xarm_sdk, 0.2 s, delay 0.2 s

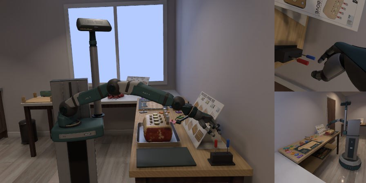R 470 745 161, 74 26 -62, -33 95 0, 17, tips 15 24 125, 15 70 126, 6 44 74. Base. Camera 1293 188 559, -96 19 -19, 20 98 -3
arm.set_servo_cartesian([469.6, 745.3, 160.7, -179.8, 51.8, -160.7])
arm.set_gripper_position(155)
arm.move_thumb(14.9, 24.2, 124.6)
arm.move_index(15.3, 69.7, 125.5)
arm.move_middle(6.2, 43.6, 74.2)
base.move(0.0, 0.0, 0.0)

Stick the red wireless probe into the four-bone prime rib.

arm.set_servo_cartesian([468.7, 745.3, 122.1, -179.7, 51.8, -160.7])
arm.set_gripper_position(153)
arm.move_thumb(14.7, 24.1, 124.6)
arm.move_index(15.2, 69.5, 125.5)
arm.move_middle(6.1, 43.9, 73.9)
